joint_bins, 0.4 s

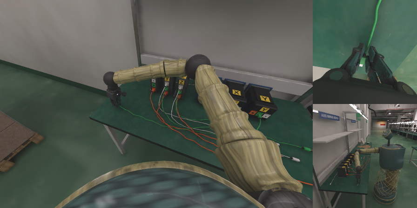R joints 94 9 75 88 -89 -68 24, 749 204 51, 9 12 -99, -81 58 0, 15. Torso joints 620. Base. Head -8 47. Camera 130 -11 669, 68 -9 -73, -14 -99 0

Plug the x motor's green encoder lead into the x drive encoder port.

143 145 127 144 127 119 213 0 128 128 128 128 128 128
